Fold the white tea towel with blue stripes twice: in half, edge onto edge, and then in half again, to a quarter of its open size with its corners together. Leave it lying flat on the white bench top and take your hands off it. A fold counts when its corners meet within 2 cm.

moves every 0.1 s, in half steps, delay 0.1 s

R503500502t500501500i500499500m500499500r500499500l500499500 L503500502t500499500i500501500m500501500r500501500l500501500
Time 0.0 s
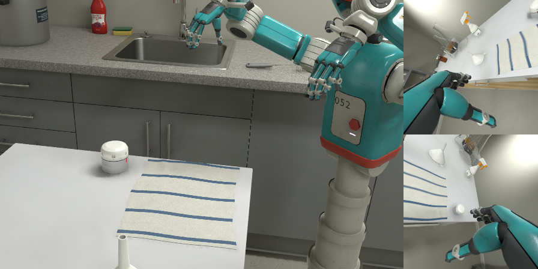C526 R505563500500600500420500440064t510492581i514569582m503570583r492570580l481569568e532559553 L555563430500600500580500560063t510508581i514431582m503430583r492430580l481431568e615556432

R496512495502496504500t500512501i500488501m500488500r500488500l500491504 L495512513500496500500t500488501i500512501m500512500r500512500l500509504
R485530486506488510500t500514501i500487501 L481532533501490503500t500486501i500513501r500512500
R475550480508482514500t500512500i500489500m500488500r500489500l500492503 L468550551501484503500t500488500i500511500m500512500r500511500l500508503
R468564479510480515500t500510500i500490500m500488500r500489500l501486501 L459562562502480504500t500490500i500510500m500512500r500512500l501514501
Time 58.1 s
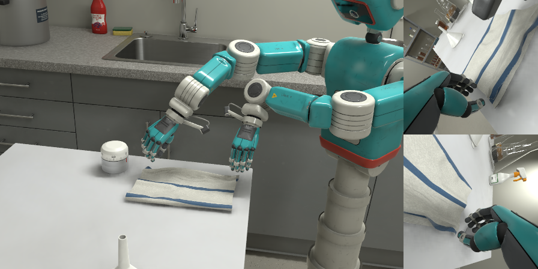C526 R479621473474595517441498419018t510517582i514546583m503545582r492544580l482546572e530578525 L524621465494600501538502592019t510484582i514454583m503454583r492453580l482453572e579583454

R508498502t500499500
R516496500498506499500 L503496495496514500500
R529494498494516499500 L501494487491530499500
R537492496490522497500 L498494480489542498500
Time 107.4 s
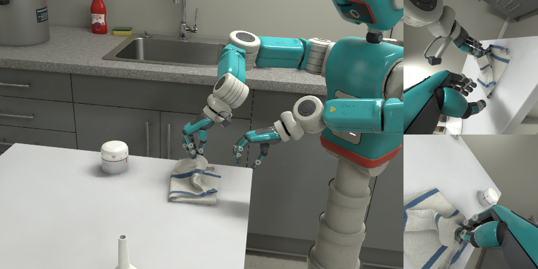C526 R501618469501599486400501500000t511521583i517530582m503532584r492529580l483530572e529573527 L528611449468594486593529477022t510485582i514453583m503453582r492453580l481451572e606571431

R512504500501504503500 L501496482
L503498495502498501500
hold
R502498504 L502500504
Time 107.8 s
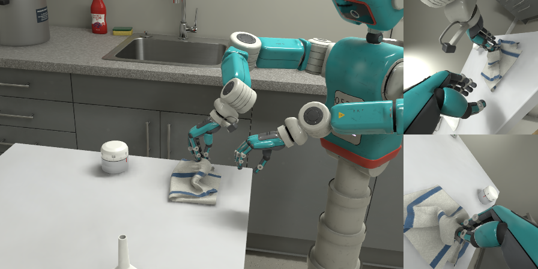C526 R503619469499599486400500502000t511521583i517530582m503532584r492529580l483530572e530573526 L528610445467594491594531482022t510485582i514453583m503453582r492453580l481451572e607571430

R504502505
R505514508502500497500
R508528510503500495500
R510534511
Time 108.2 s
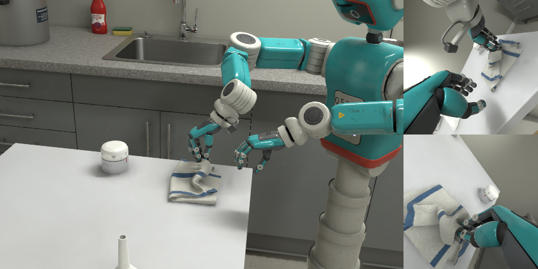C526 R504621470501599487400501502000t511521583i517530582m503532584r492529580l483530572e529574526 L528611445467594491594531482022t510485582i514453583m503453582r492453580l481451572e607571431

R509534508
R509528505
R508522502
R503516502
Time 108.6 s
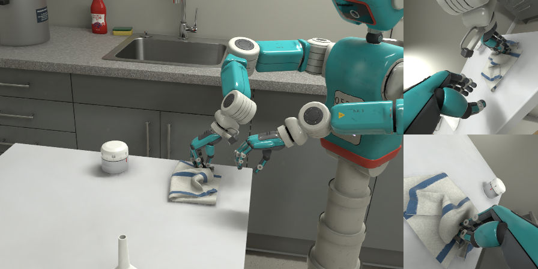C526 R505628471502599488400502502000t511521583i517530582m503532584r492529580l483530572e529578526 L528611445467594490594531482022t510485582i514453583m503453582r492453580l481451572e607571431

R502510501
R503508502
hold
hold
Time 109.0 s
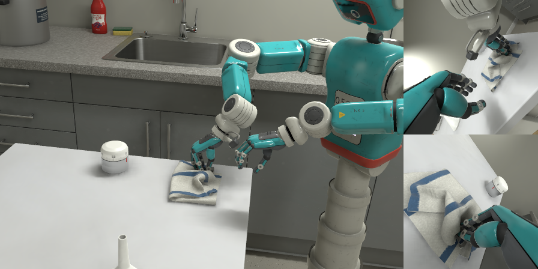C526 R505629471501599487400502502000t511521583i517530582m503532583r492529580l483530572e529578526 L528610445467594490594531482022t510485582i514453583m503453582r492453580l481451572e606571431

L497512505511498502500t500495500i500505500m500505500r500505500l500505500
L491524507522496506500
L484530507527496509500t500496499i500503499m500501500
L479530508529494510500t501485495i500508497m500503499
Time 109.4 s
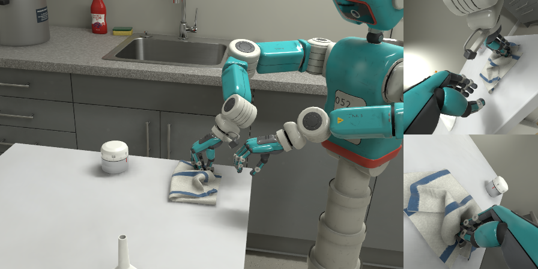C526 R505629470501599487400502502000t511521583i517530582m503532583r492529580l483530572e529578526 L526614446465594500593535487014t510481582i514457583m503457583r492457580l481456572e605576431

L473530510531494511500t500499500i500501500m500501500
L471530513531494511500i500499501
L469526514532494509500
L466524515530494508500
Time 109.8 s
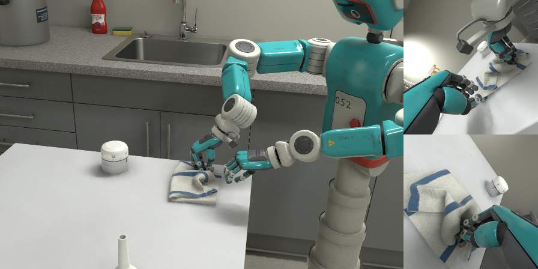C526 R505629470501599487400502502000t511521583i517530582m503532583r492529580l483530572e529578526 L520620448458589519590543500010t510478582i514459583m503458582r492458580l481456572e601584433

L459524518525494508500
L455526522521496508500
L457522518513498505500
L466520515
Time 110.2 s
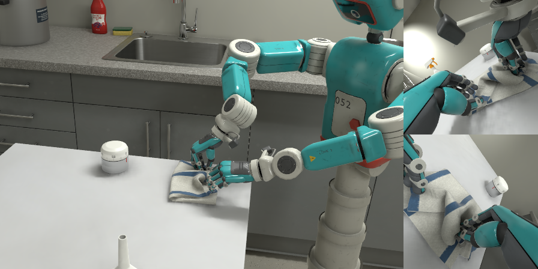C526 R505629470501599487400502502000t511521583i517530582m503532583r492529580l483530572e529578526 L510626452452582533588547511011t510480582i514458583m503458582r492458580l481456572e589584442

L484514511
L499510506
hold
L505502503
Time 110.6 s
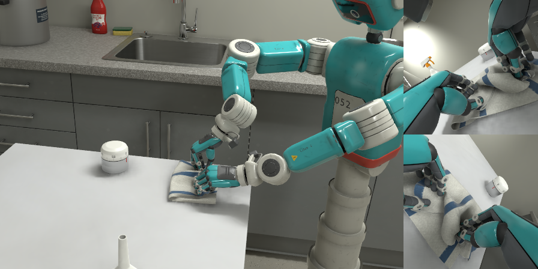C526 R505629470501599487400502502000t511521583i517530582m503532583r492529580l483530572e529578526 L506629453452581533587547512010t510478582i514458583m503458582r492458580l481456572e585585446

hold
Lt499503501
hold
Lt499504501
hold
Lt499505501
L503500502e503508499
L505500499t498506501
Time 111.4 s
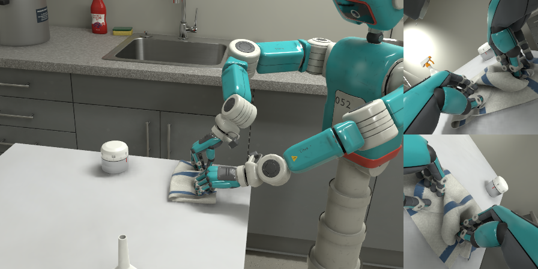C526 R505629470501599487400502502000t511521583i517530582m503532583r492529580l483530572e529578526 L506629453452581533587547512010t510478582i514458583m503458582r492458580l481456572e585585446

L506500494
L506500490
L508500486t497506500
L510500483
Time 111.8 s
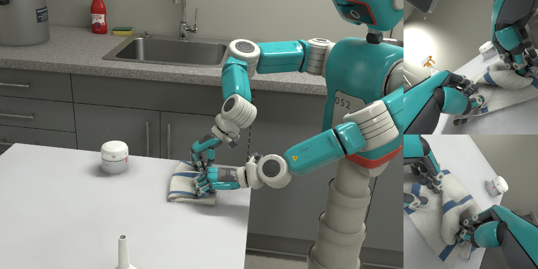C526 R505629471502599487400502502000t511521583i517530582m503532583r492529580l483530572e529578526 L507629451452581534588547512011t512479582i514458583m503458582r492458580l481456572e586585445

L509500480
L508500482t496505501
L508500482t498497499i500503499m500501499r500506500l500506500e502510501
L507500483t499488497i499507498m500503499
